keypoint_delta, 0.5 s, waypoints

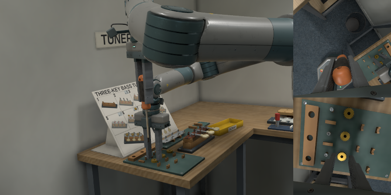R 1 442 1141, 1 100 0, 82 0 -57, 34. L -13 176 913, 1 100 0, -44 0 90, 33. Base. Camera 475, -1 19 98, 100 6 0

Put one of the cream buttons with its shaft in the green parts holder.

R597446568504500463498500537 L501499501503501490495501508 B500500500
